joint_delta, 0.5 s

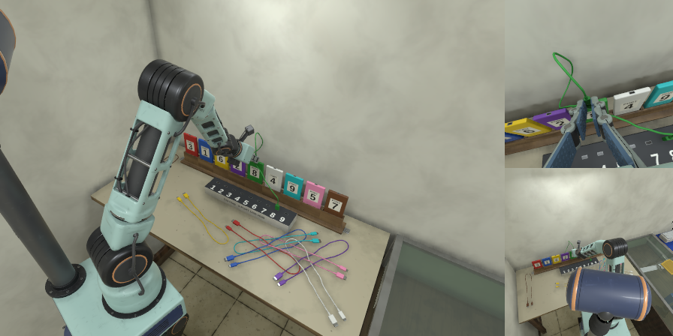R joints 5 25 25 122 43 -17 -46, 613 163 184, 71 16 -68, 22 -98 0, 11. Torso joints 346. Base. Camera -60 -457 865, 57 53 -62, 70 -72 3

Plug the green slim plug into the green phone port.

R467492461490543533469489
